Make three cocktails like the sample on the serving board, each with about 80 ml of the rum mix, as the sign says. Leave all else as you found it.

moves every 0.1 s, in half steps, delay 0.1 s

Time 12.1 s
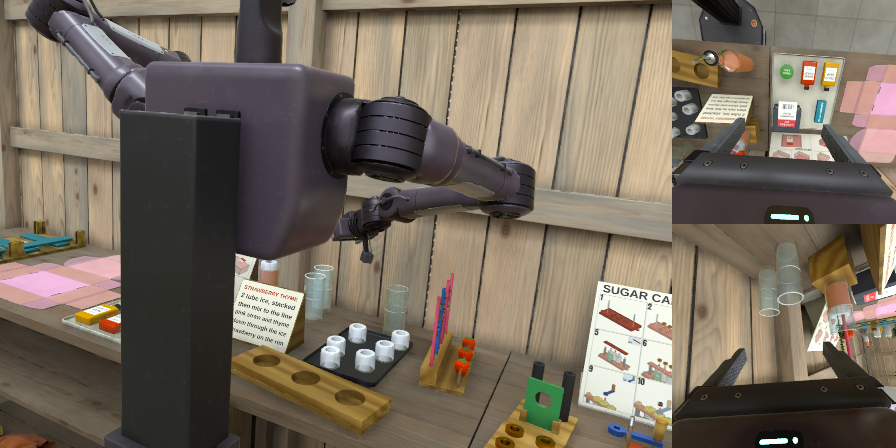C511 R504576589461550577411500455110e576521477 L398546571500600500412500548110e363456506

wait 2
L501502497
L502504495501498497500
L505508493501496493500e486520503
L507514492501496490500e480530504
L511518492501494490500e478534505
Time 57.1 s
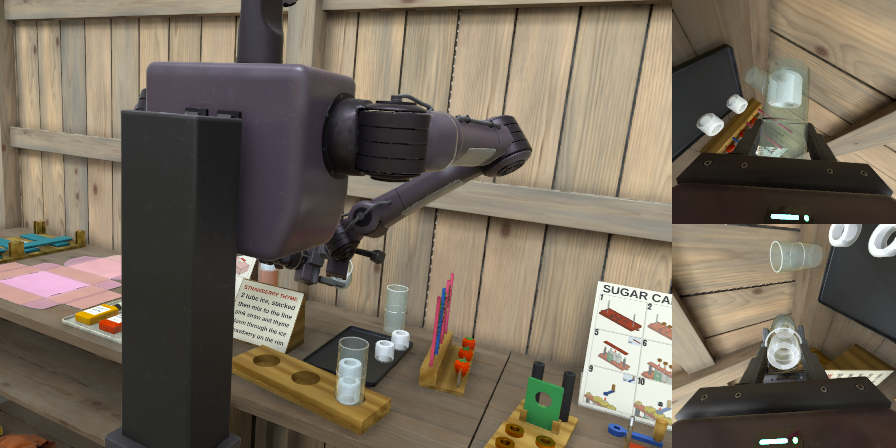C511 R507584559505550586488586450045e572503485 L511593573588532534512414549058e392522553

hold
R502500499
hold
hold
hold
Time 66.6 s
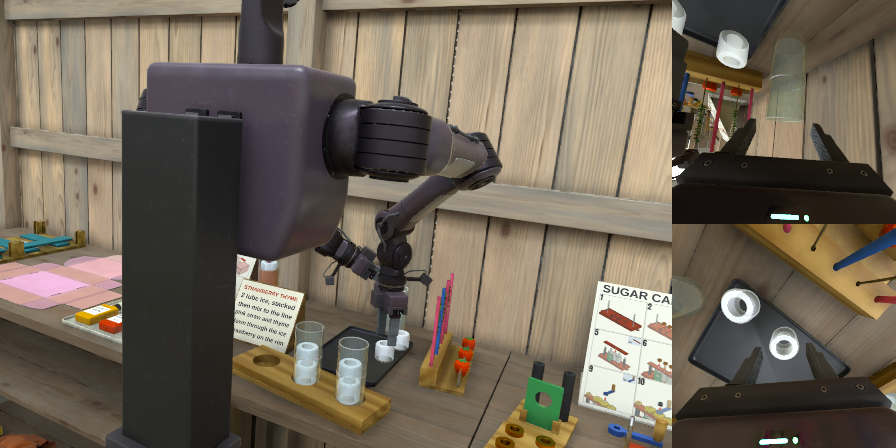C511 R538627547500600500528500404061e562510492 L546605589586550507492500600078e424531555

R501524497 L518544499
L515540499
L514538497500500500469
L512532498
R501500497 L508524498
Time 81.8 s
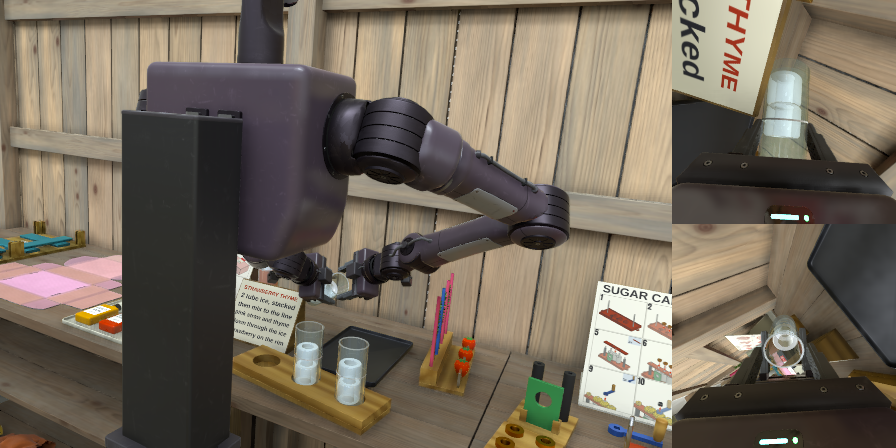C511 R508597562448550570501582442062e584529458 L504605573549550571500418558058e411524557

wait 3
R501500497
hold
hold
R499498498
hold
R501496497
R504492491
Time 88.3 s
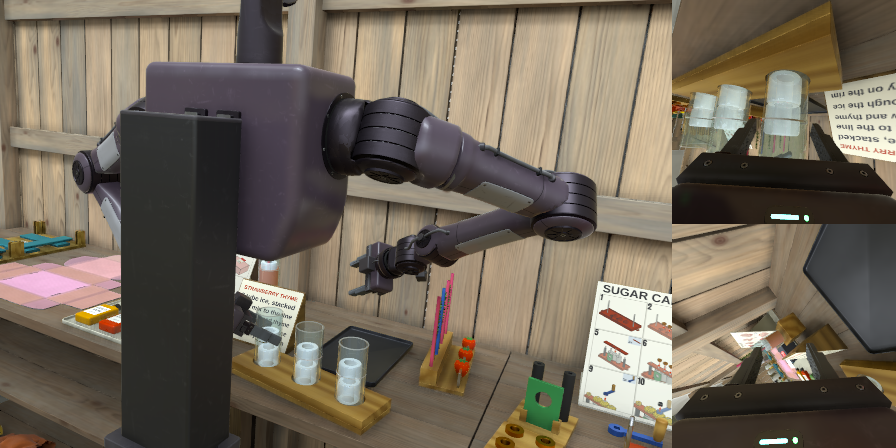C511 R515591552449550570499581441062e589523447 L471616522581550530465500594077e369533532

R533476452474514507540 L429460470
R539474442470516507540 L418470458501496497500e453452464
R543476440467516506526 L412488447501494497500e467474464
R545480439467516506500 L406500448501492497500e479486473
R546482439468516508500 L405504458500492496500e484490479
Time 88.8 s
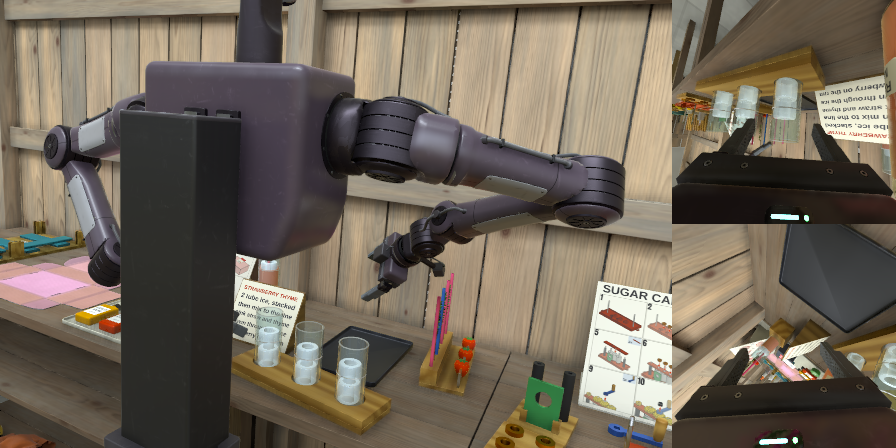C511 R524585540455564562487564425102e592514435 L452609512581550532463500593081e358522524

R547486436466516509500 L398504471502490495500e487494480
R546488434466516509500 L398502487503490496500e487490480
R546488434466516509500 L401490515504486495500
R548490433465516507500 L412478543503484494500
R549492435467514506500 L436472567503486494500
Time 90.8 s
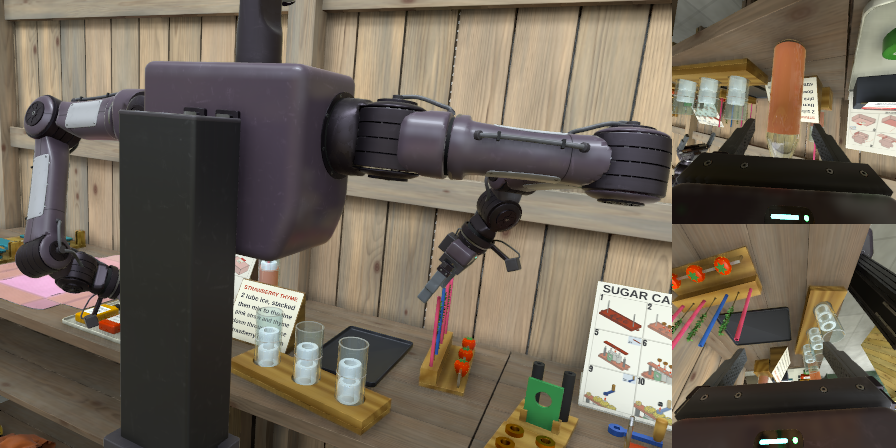C511 R553579502456586525452500412109e591504412 L416604526576541550445500583081e353509520

L541522525
L537520523501500502465
L530516518
L521510514
L510506506
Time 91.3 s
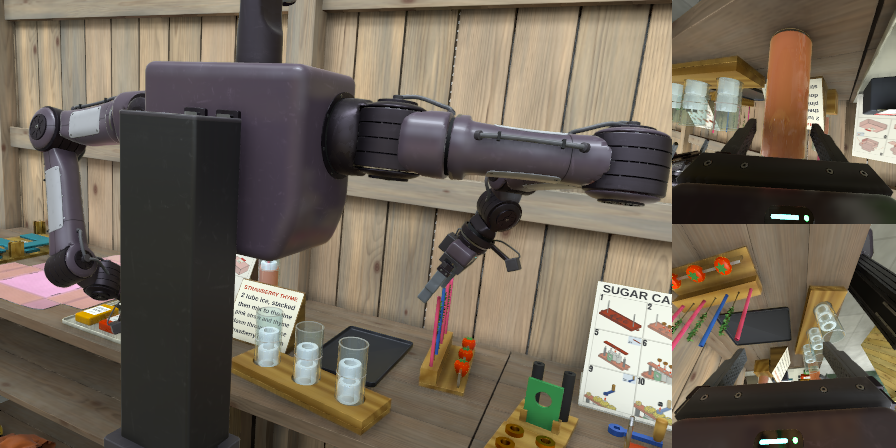C511 R553579502456586525452500412109e591504412 L426609533576541551445500583070e354513521

hold
hold
R511504499 L501486497
R525510500 L504470498502502499500
R545518499 L516458500510510497500
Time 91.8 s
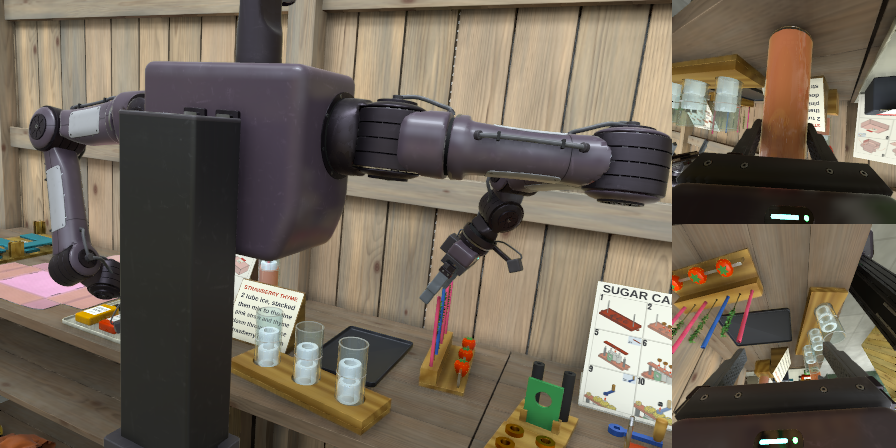C511 R555580502456586525452501412109e591504412 L427608534576541550445500584059e354513521

R563526498 L530454500519518497500
R576532498 L538460500524524498500
R583534498 L543468499525526500500
R586536499e507498526 L544472501526526497500
R584536500 L543476499526528497500
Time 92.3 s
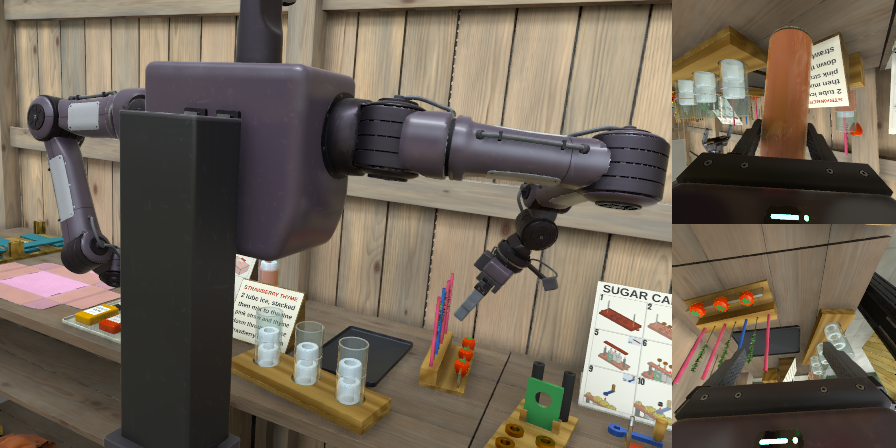C511 R574588503455586524452500412109e591505415 L437598534585532541462483591059e353507521

R578530501 L542476498527528499500
R567528498 L541476496525528500500
R549520498 L543476495525528500500
R530512497 L542476493525528500500
R515504499 L542476493525528500500
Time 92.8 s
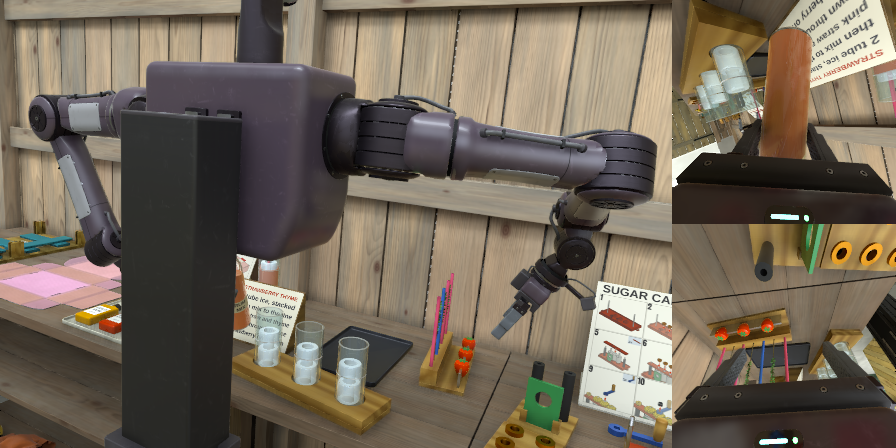C511 R593596503456586525452500412109e593506423 L449593534594524523488461591059e353506522

L539478492526528502500
L541478491526528502500
L542480489526528502500
L543480488524528503500
L545480487524528503500
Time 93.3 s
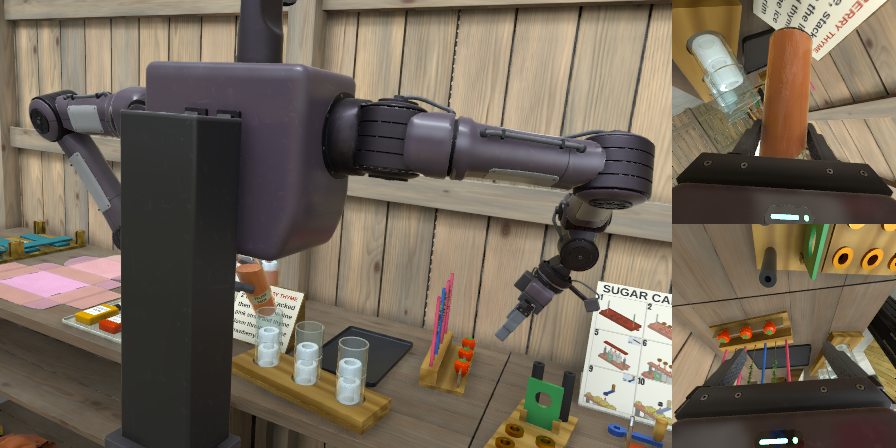C511 R594596503456586525452500412109e593506424 L461588532597523502513440579059e354505522

L543482483526528502500
L542482482526528502500
L546484480524528503500
L548484476525528505500
L548484472525528505500
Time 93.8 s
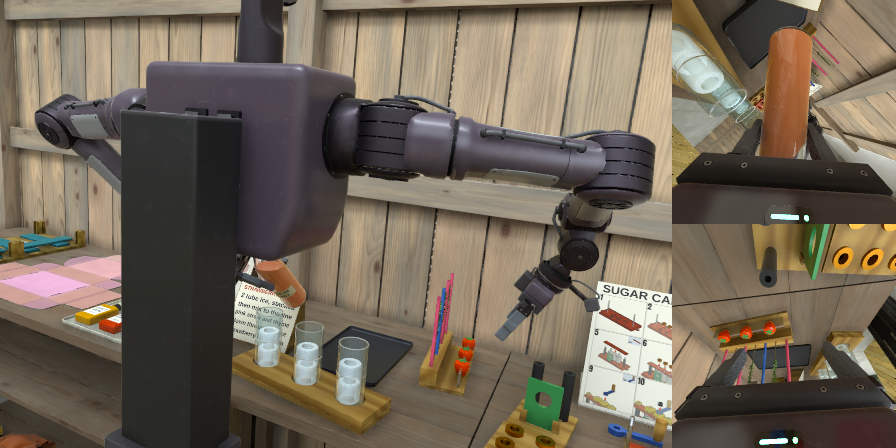C511 R594596503456586525452500412109e593506424 L474584527594528481534425557059e355508525

L549486469525528505500
L552488465525528505500
L552490462525528505500
L553492460524528503500e543540541
L554494457524528503500e553538547
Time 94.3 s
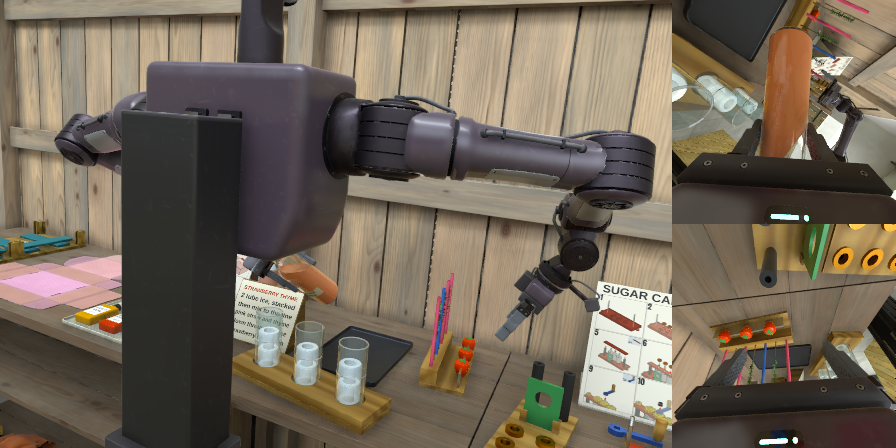C511 R594596503456586525452500412109e593506424 L489581518584540464550418526059e361517531

L556494456525526505500
L555496454525526505500
L556498452525528505500
L556502449525528505500
L557504446525526505500
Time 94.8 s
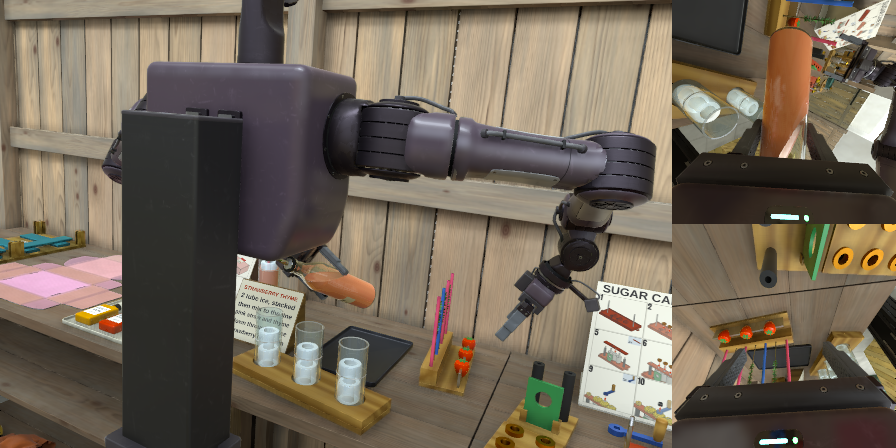C511 R594596503456586525452500412109e593506423 L506581506571554454557418492059e380529544

L561506444525526505500
L562510446526528506500
L564514450526528506500
L568522461525526505500e635496511
L573532474523528505500e634488500
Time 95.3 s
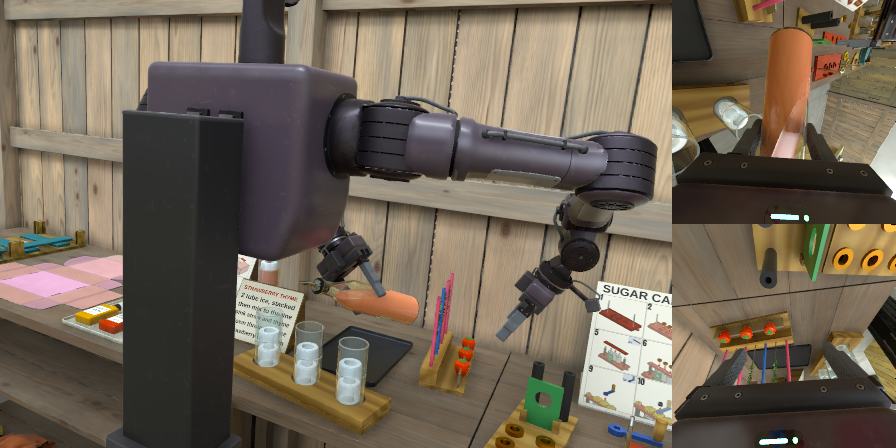C511 R594596503456586525452500412109e593506423 L524586491554570453556429457059e414535553

L578542492523526505500e628486488
L580550509522524504500e619484476
L578556526522522502500e605480471
L572558536520520503500
R495498498 L565558544517516502500
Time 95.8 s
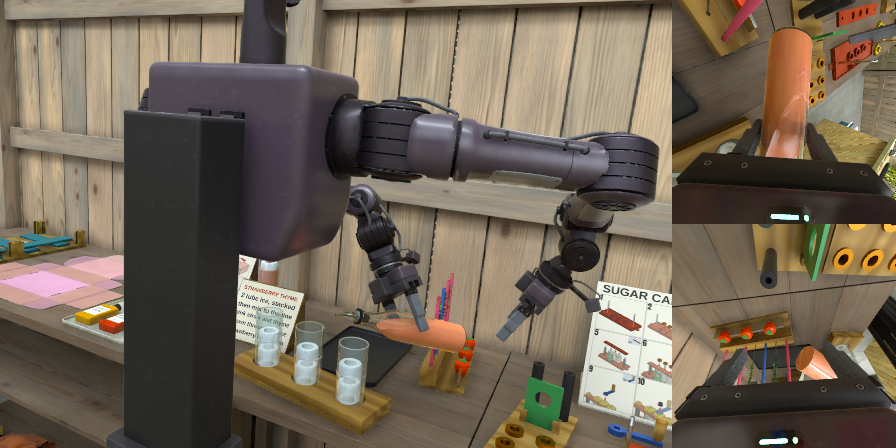C511 R594596503456586525452500412109e593506423 L546601493538583458546444431059e448531549

L557554546513512500500
L538538536509508500500
L521520523506504499500
L508506511
hold
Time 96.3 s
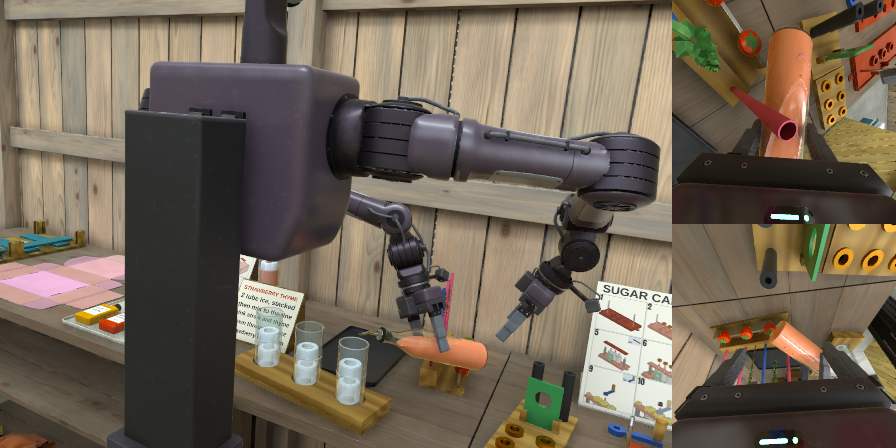C511 R594597503456586525452500412109e593506423 L559612502532587463540452422059e465529539

hold
L496496500
hold
hold
hold
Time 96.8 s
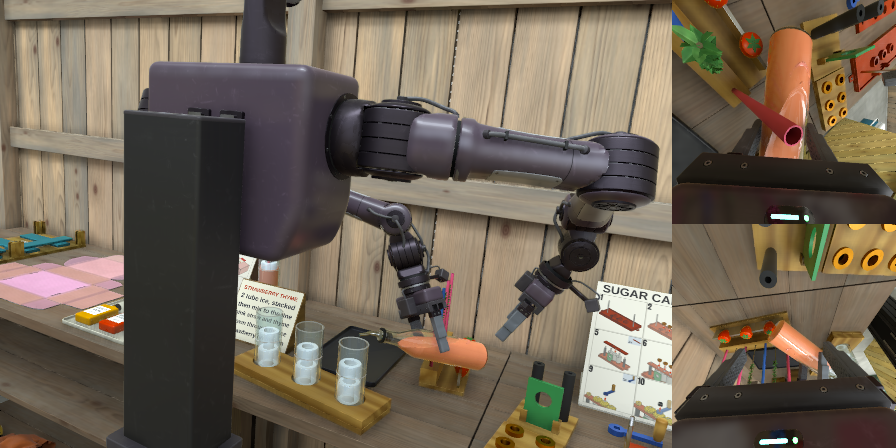C511 R594596503456586525452500412109e593506423 L559613503532587463541452422059e465529539

hold
R493496499 L493496499
hold
hold
hold
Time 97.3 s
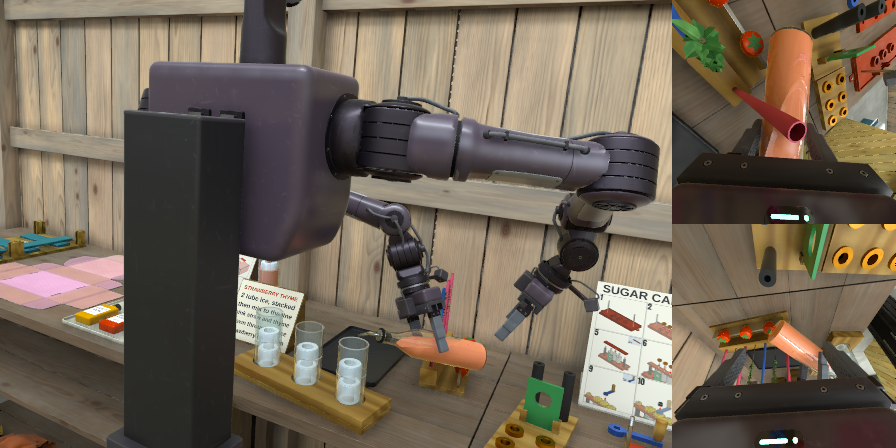C511 R594596503456586525452500412109e593506423 L558613503532587463541452422059e465529539

L500488500502500495500
L503482501503502489500
L506470503506502481500
L508460507508500473500
L508452507511500469500
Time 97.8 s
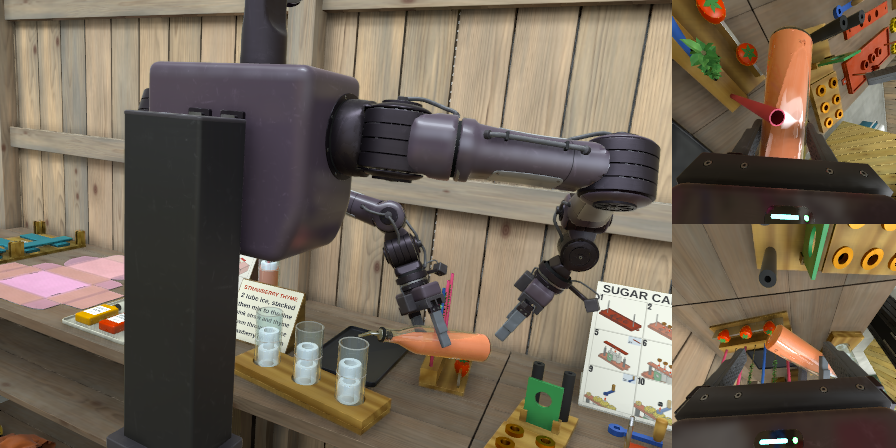C511 R594596503456586525452500412109e593506423 L560609503541584465535450420059e462529542

L505450504510500467500
L501448502510500467500
L497448499511500467500
L495446498511502467500
L487446498510502467500
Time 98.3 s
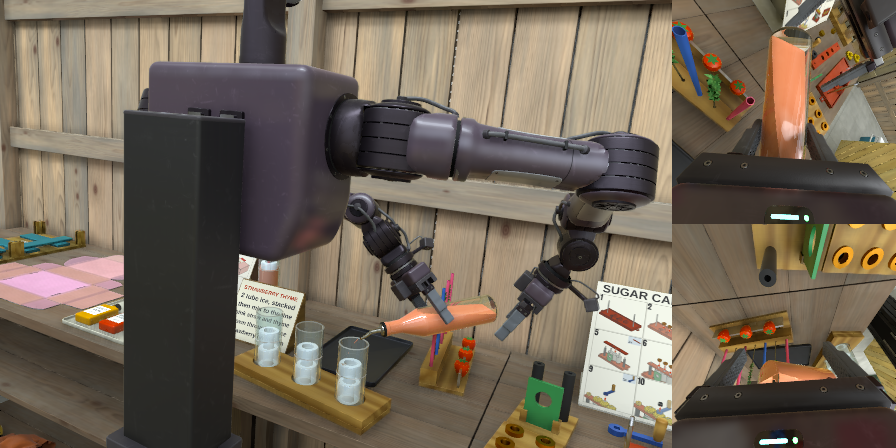C511 R594596503456586525452500412109e593506423 L561595504565571474519451415059e449529550

L481448494510500467500
L476450493510500467500
L472452490510500467500
L469454489510500465500
L467458490510500467500
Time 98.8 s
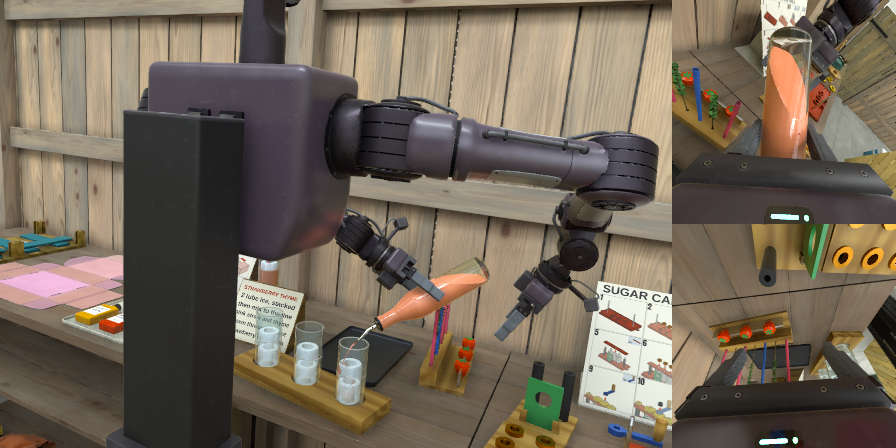C511 R594596503456586525452500412109e593506423 L556582503584550480504456410059e433531554

L469462489508500473500
L477470492506500481500
L485482497504500486500
L492490498
hold
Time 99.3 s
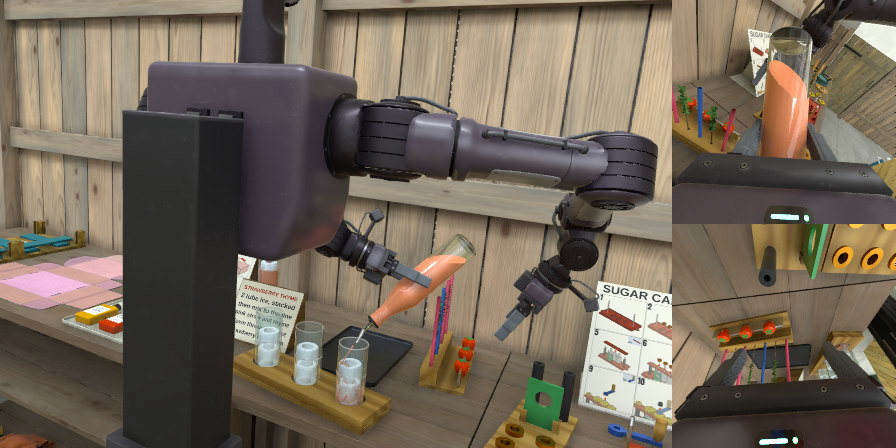C511 R594596503456586525452500412109e593506423 L550575501592534483496462407059e423534554

hold
hold
hold
hold
hold
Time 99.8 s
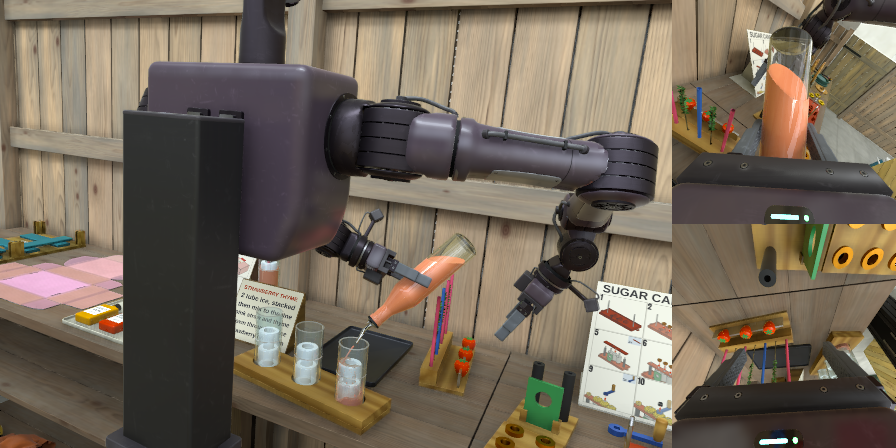C511 R594596503456586525452500412109e593506423 L550575501592534482496462408059e423534554

hold
hold
hold
hold
hold
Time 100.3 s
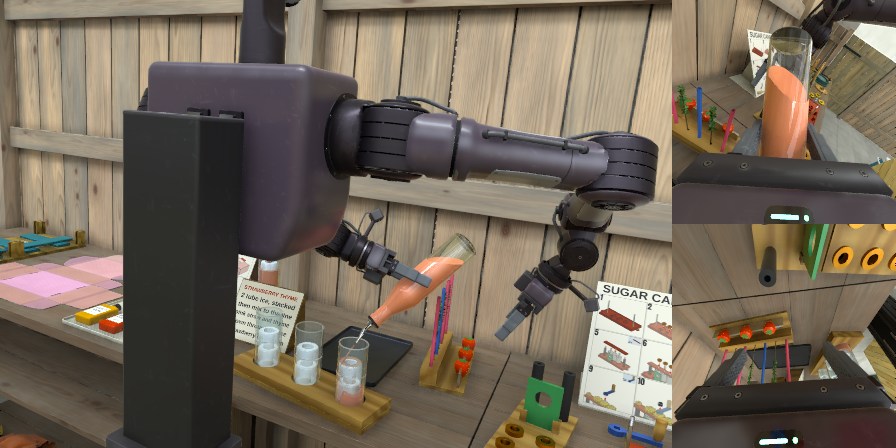C511 R594596503456586525452500412109e593506423 L550575501592534482496462408059e423534554

hold
hold
hold
hold
hold
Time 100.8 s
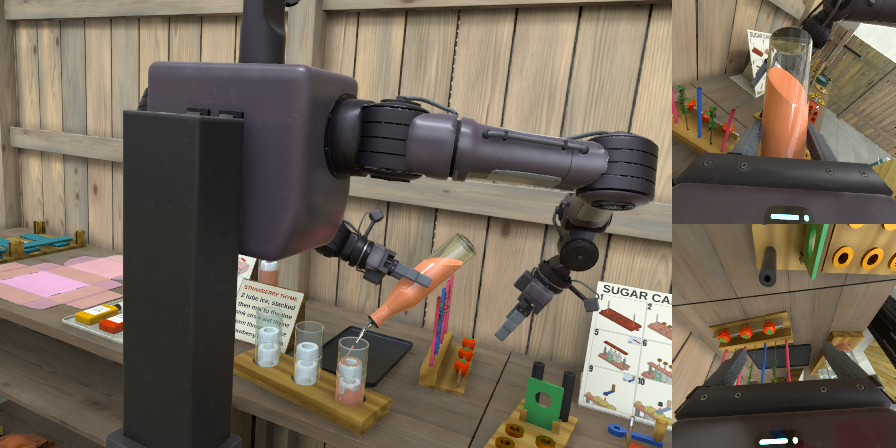C511 R594596503456586525452500412109e593506423 L550575501592534482496462408059e423534554

hold
hold
hold
hold
hold
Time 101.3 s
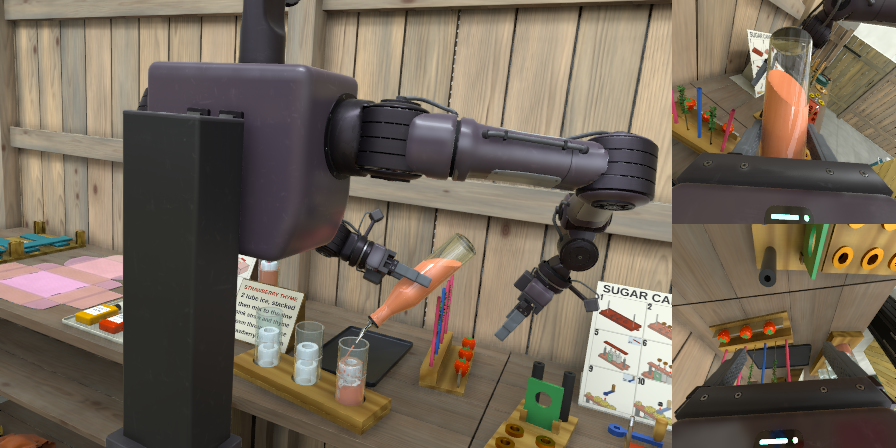C511 R594596503456586525452500412109e593506423 L550575501592534482496462408059e423534554

hold
hold
hold
hold
hold
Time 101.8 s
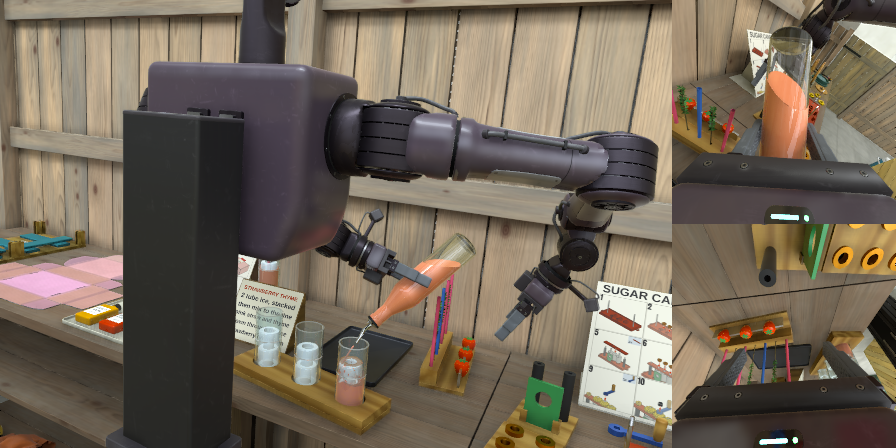C511 R594596503456586525452500412109e593506423 L550575501592534482496462408059e423534554

hold
hold
hold
hold
hold
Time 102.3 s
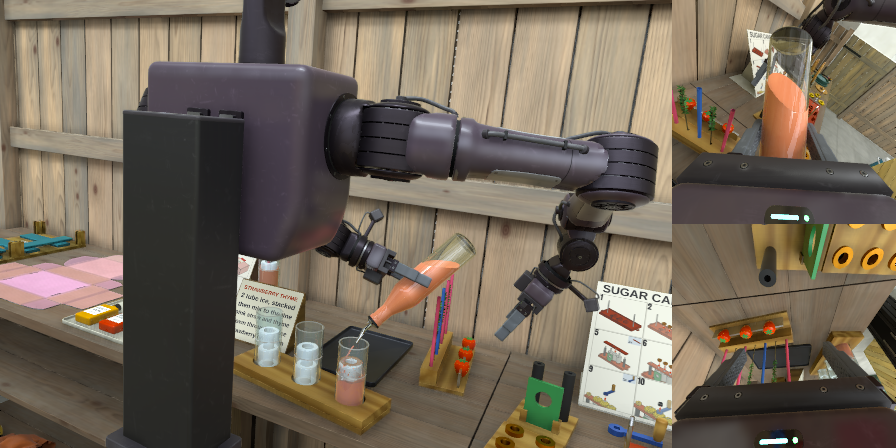C511 R594596503456586525452500412109e593506423 L550575501592534482496462408059e423534554

hold
hold
hold
hold
hold
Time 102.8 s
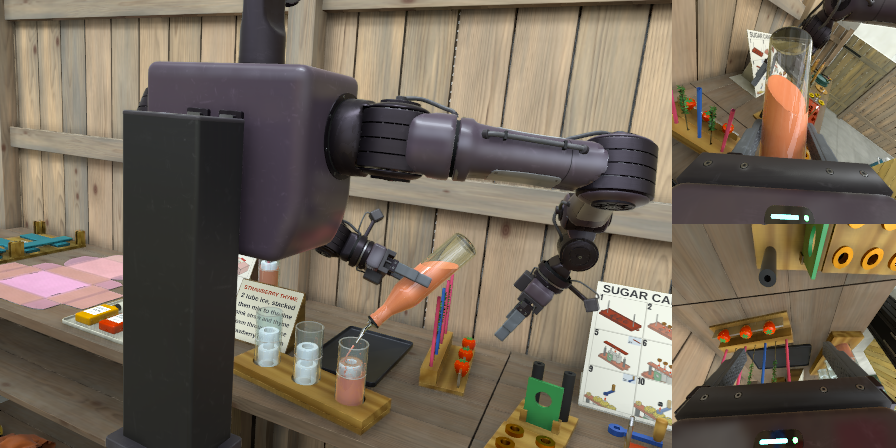C511 R594596503456586525452500412109e593506423 L550575501592534482496462408059e423534554

hold
hold
hold
hold
hold
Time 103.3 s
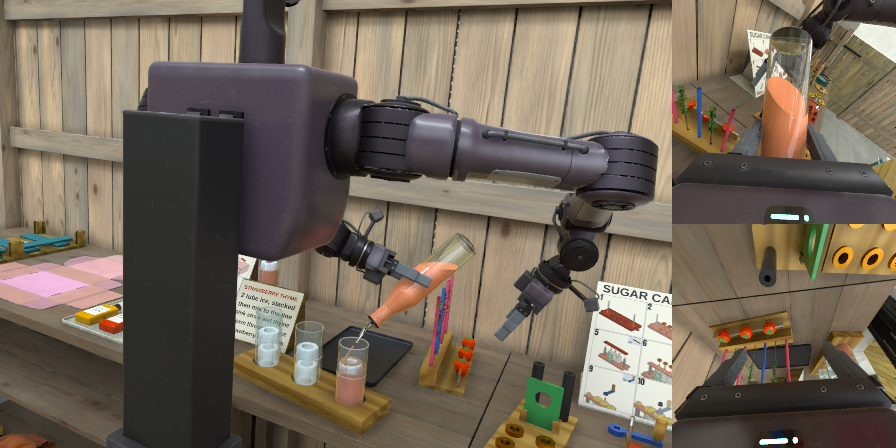C511 R594596503456586525452500412109e593506423 L550575501592534482496462408059e423534554

hold
hold
hold
hold
hold
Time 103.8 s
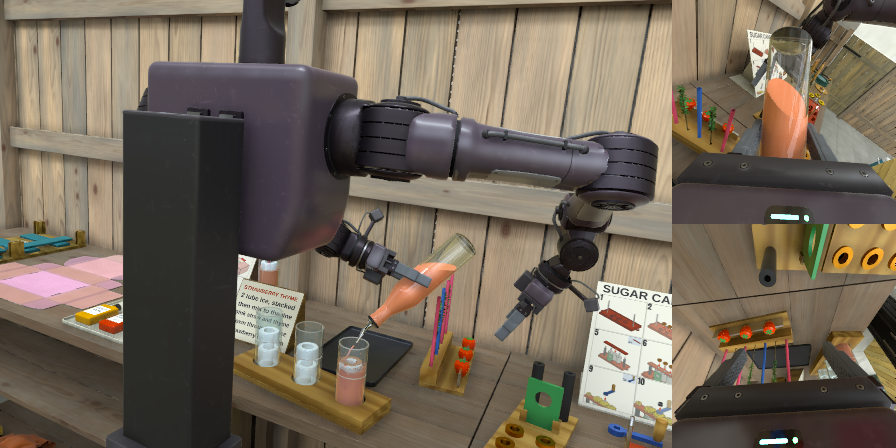C511 R594596503456586525452500412109e593506423 L550575501592534482496462408059e423534554

hold
hold
hold
hold
L497498499
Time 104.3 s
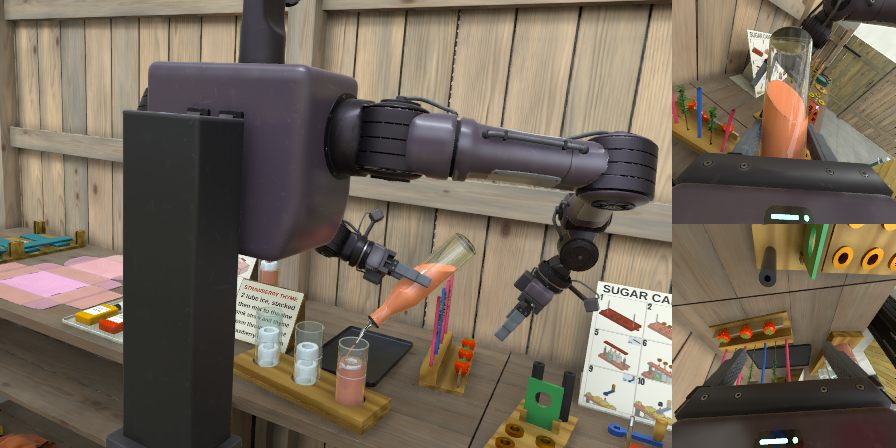C511 R594596503456586525452500412109e593506423 L550575501592534482496462408059e423534554

L503504501498498505500
L508510502495498512500
L519520506493500520500
L525532509492500527500
L528538510489500531500
